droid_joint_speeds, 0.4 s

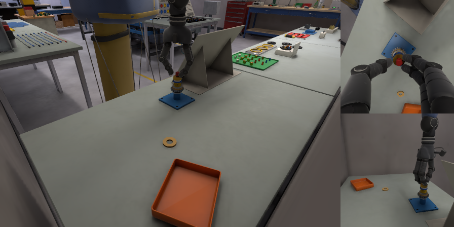R joints 117 -9 139 130 40 -4 153, 514 -437 142, 0 0 -100, 99 15 0, 24, tips 0 -24 176, 15 22 178, -15 22 178. Torso joints 846. Base. Camera 772 -1141 425, -31 77 -55, 93 38 0

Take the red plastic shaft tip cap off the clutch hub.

[0.00, 0.00, 0.00, 0.00, 0.00, 0.00, 0.00, 0.90, 0.000, 0.011, 0.000, 0.000, -0.009, 0.000, 0.000, -0.009, 0.000, 0.000, 0.000, 0.000, 0.000]
